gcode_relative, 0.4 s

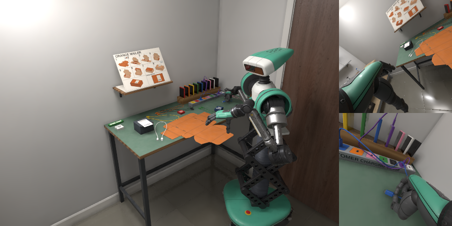R 156 -675 858, 22 -11 -97, 23 -96 16, 0, tips 18 38 106, 19 54 107, 7 44 67, -10 41 60, -22 40 54. L 370 342 1124, 24 -13 -96, -84 46 -27, 96, tips 15 12 123, 21 -106 124, 4 -106 125, -13 -107 122, -28 -104 102. Base. Camera 552 1536 1763, 6 -91 -42, -100 -5 -4

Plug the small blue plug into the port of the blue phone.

T1 G91 G1 X-0.3 Y1.4 Z-6.1 A11.7 B-6.4 C-2.8 S0.0
T1 M100 (ring) -1.0 -0.1 1.1
